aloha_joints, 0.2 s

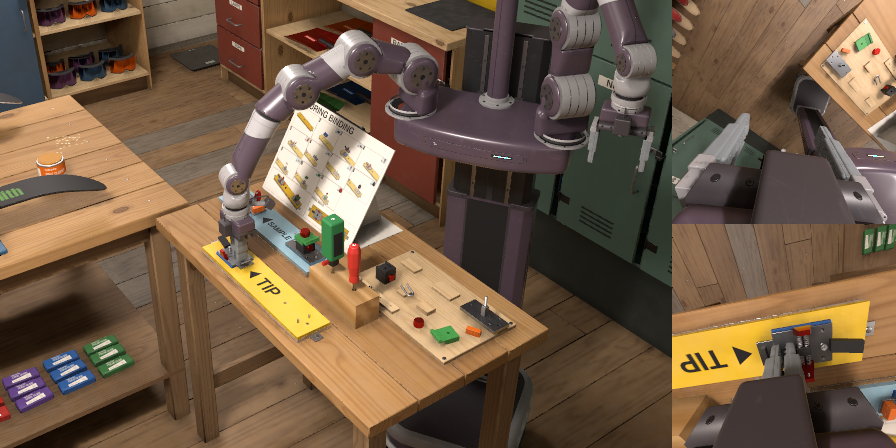R joints 46 68 32 50 0 31 -15, 384 -523 32, 0 0 -100, -51 -86 0, 8. L joints 37 -5 -1 134 0 52 -37, 248 333 429, 0 0 -100, 0 -100 0, 94. Torso joints 899. Base. Camera 2002 431 1346, -77 -33 -55, -39 92 0
[0.654, -0.095, -0.011, 2.341, -0.006, 0.907, -0.649, 1.00, 0.800, 1.186, 0.550, 0.874, -0.004, 0.535, -0.259, 0.08, 0.899, 0.000, 0.000, 0.000]

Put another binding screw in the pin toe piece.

[0.653, -0.095, -0.011, 2.341, -0.006, 0.908, -0.649, 1.00, 0.800, 1.188, 0.548, 0.873, -0.004, 0.538, -0.258, 0.19, 0.899, 0.000, 0.000, 0.000]
